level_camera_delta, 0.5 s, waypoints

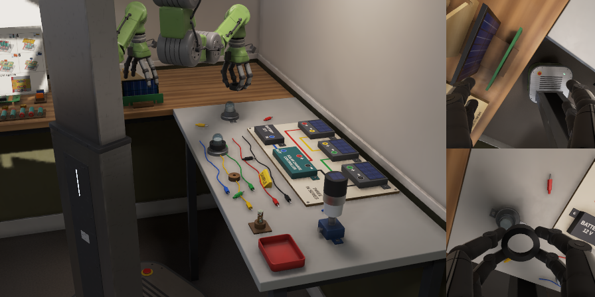R 49 662 1934, 0 100 -1, 66 -1 -75, 40, tips 19 -28 146, 18 28 146, -18 28 146, -18 -28 146. L -324 669 2030, 0 100 0, 71 0 -70, 126, tips 18 74 147, 18 -74 147, -18 -74 147, -18 74 147. Base. Camera 807, 0 43 90, 100 0 0

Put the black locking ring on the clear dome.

R474554528501498500485t500509498i500487497m500487497r500512497 L500500501 B500500500
